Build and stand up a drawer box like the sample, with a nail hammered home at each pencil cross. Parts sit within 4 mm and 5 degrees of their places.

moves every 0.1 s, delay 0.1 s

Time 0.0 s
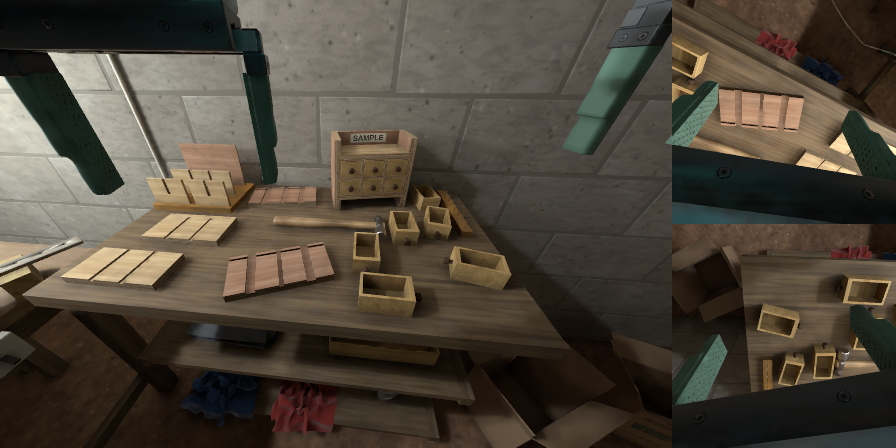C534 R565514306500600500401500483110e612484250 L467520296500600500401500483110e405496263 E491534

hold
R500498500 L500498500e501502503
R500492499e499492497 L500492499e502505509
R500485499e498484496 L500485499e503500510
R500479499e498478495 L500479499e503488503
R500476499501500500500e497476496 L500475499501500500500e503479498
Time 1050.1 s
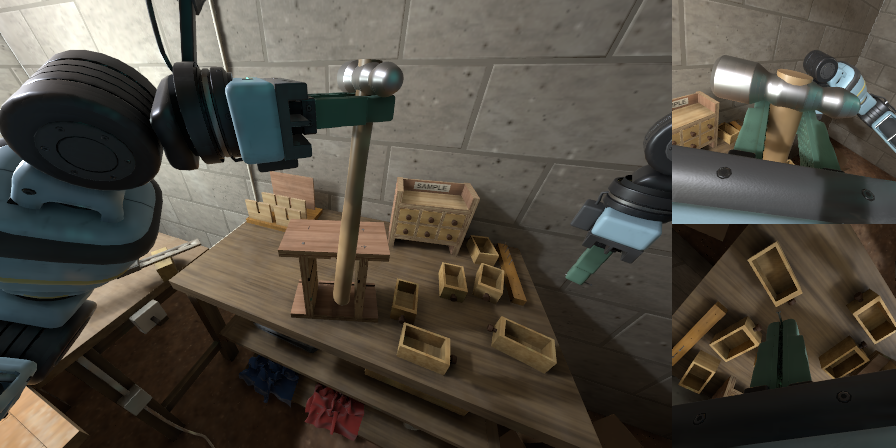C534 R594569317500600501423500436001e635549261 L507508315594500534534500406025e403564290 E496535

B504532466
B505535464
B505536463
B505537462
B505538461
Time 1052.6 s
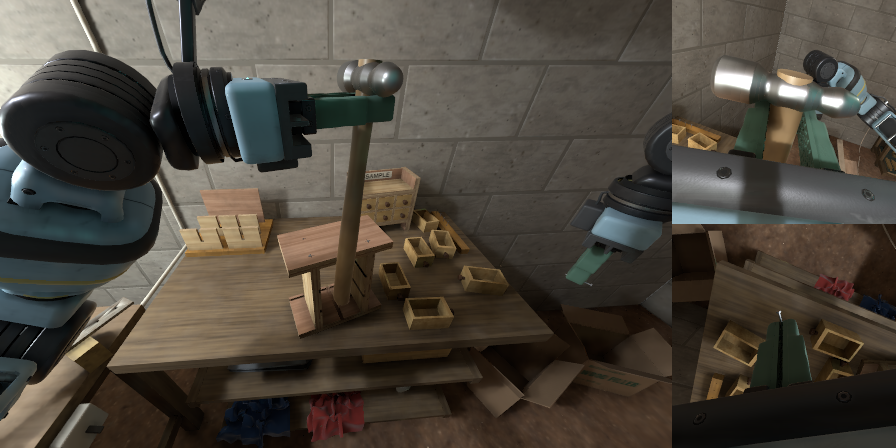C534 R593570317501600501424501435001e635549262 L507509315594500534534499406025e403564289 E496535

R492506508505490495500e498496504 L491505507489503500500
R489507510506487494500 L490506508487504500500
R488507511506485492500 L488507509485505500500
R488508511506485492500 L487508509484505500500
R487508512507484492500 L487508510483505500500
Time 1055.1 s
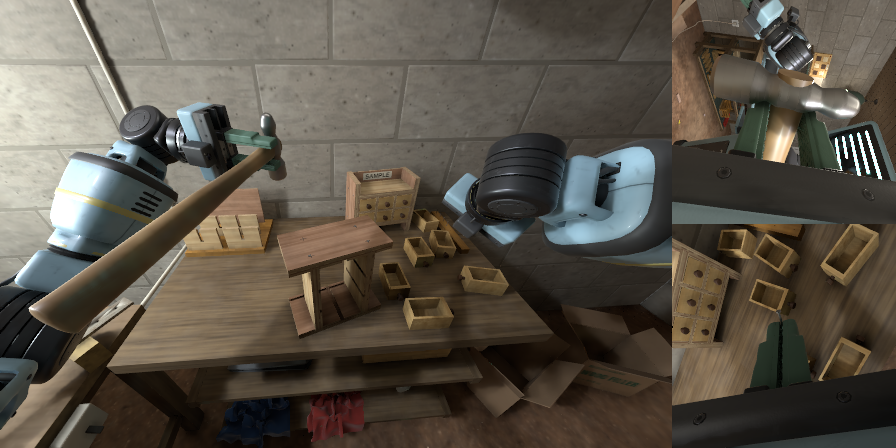C534 R556563346527570566569533436001e614542288 L472528339596506473504400492025e404564290 E496535

R453497499509489488500e469479521 L494502504493502500500
R452497498509489488500e463472520 L497500502496501500500
R451496498510489489500e460467517 Le501497501
R453497498510489489500e459474515
R454496497510488489500e459478512
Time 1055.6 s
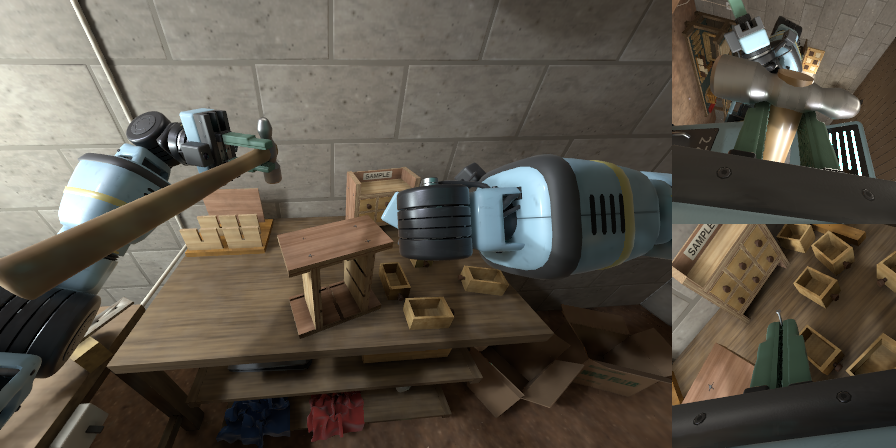C534 R531561345526550583587526458001e594528298 L471529340595504470504400499025e405563290 E496535

R458498496510488491500e464480508
R463497495510487493500
R467496494510485494500
R470498494510485495500
R471498494511485496500
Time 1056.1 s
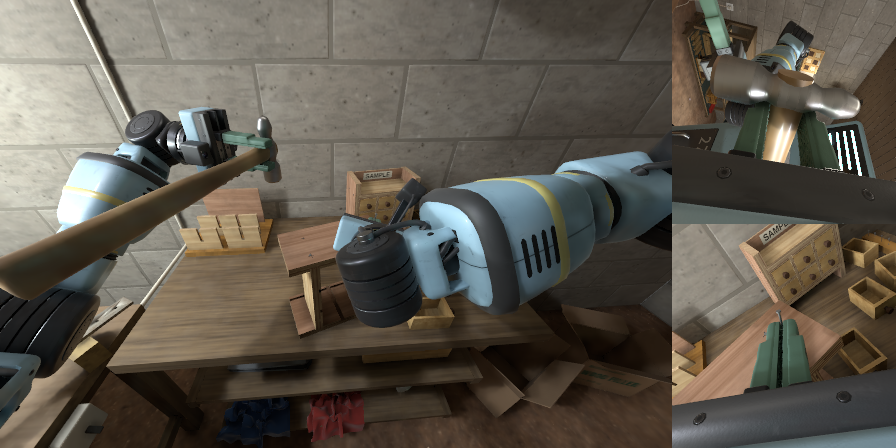C534 R511559342509530595597518485001e579522301 L471529340595504470504400499025e405563290 E496535

R470498493511485496500
R470498492511485496500
R471498492511485496500
R471498492511485496500
R471497492510485496500
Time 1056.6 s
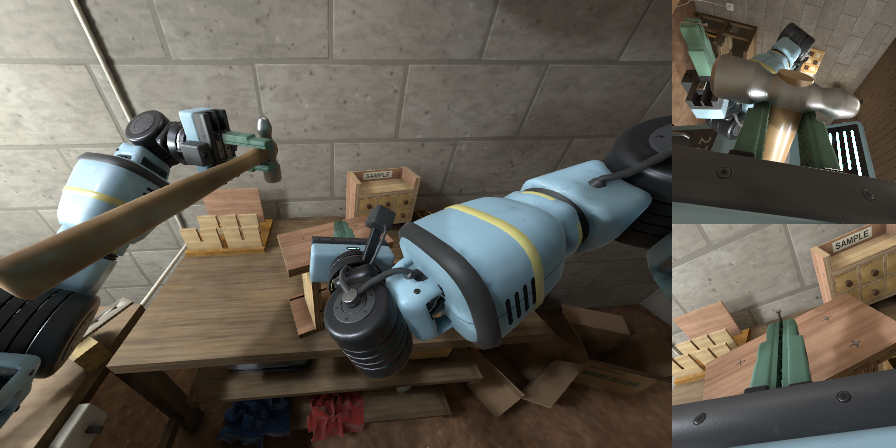C534 R495558338483510598598511516001e572522302 L471529340595504470504400499025e405563290 E496535

R471498491510485496500
R472500493510486496500
R476506502508489497500
R481511511505493498500
R487513514502496499500
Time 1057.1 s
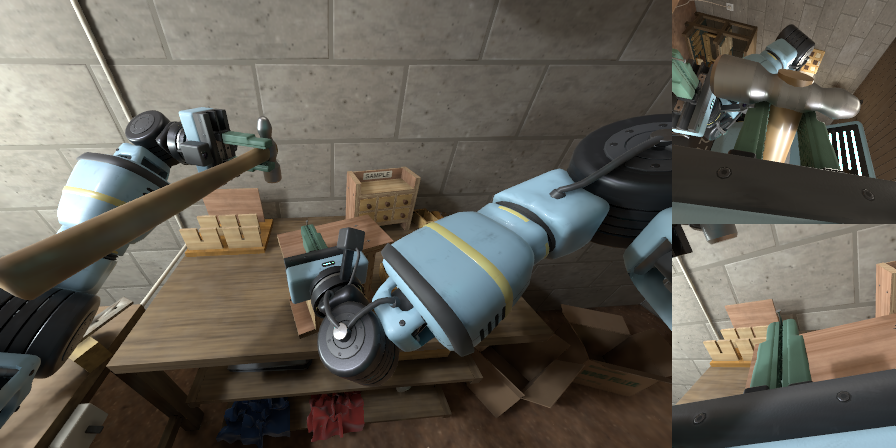C534 R481560338463497593593501537001e566523304 L471529340595504470504400499025e405563290 E496535

R492511512
R497507507
hold
hold
hold
R501501503498500499500
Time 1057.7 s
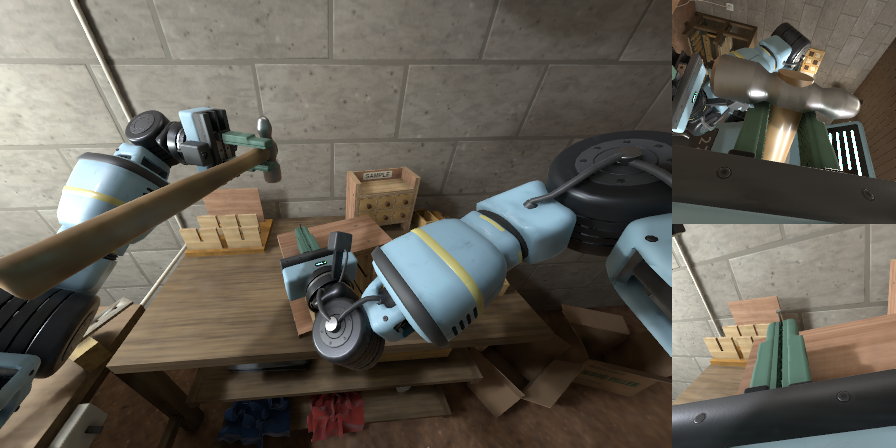C534 R479563341461497592592500539001e565526304 L471529340595504470504400499025e405563290 E496535

R501503507495500499500
R501504507495500499500
R500505504497500499500
R500503502498500499500
R500502501
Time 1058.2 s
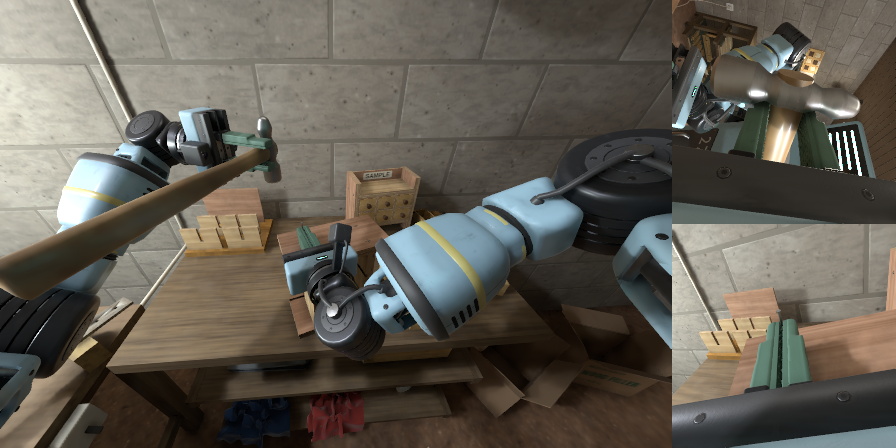C534 R479565344461503592592501539001e567526304 L471529340595504470504400499025e405563290 E496535

hold
hold
R500501500501500500500
R500502500
R500502499
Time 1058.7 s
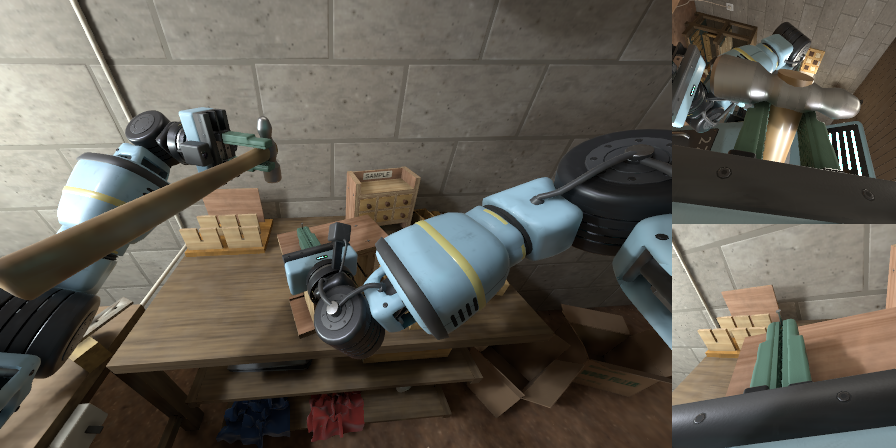C534 R479566344461503592592501539001e567526304 L471529340595504470504400499025e405563290 E496535

R500501499
R500502499
R500502500
hold
hold
